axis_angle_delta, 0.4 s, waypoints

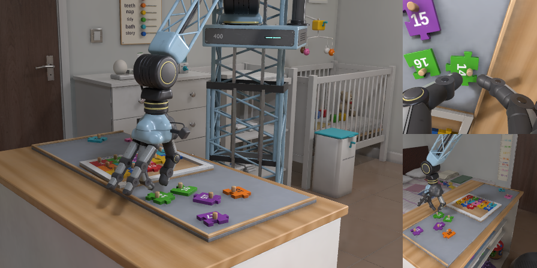R 858 -19 66, 0 0 -100, 92 -39 0, 22, tips 0 -24 176, 30 124 157, 0 21 178, -30 122 159. Base. Camera 1973 451 480, -93 -29 -24, -30 95 1

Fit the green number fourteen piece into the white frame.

position: 0.0 -0.1 -2.3; gripper: 1.6; thumb: 0.0 0.4 0.0; index: 0.0 0.0 0.1; middle: 0.0 -0.5 0.0; ring: 0.0 0.2 -0.2
base: 0.0 0.0 0.0
